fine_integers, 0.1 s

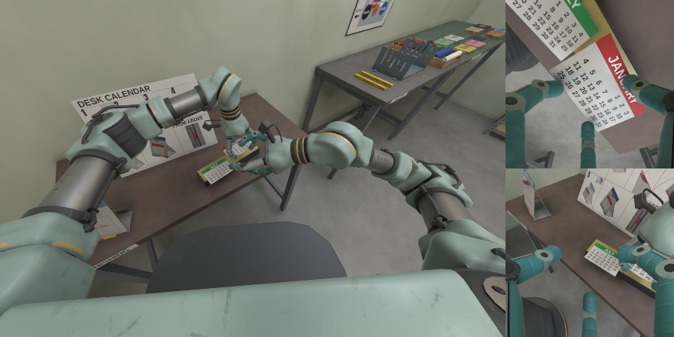R 405 -1 221, 32 81 -49, 76 -53 -38, 74, tips 0 -45 146, 38 22 146, -39 22 146. L 552 11 118, 2 -11 -99, 87 49 -3, 72, tips 0 51 147, 34 -23 146, -34 -22 146. Base. Camera 101 -7 585, 60 -4 -80, -7 -100 0
40532,-145,22054,-20647,-8076,-8765,7358,0,-4487,14636,3836,2234,14644,-3917,2238,14647,55188,1090,11756,15452,26478,-1232,7215,0,5066,14658,3414,-2292,14614,-3361,-2250,14584,0,0,0

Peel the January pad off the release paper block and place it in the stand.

40542,-52,22053,-20662,-8077,-8763,7374,0,-4525,14616,3931,2282,14596,-3902,2312,14616,52808,4619,12003,16624,24869,-2574,5726,0,4222,14587,2967,-1713,14498,-2977,-1716,14479,-4,18,-1
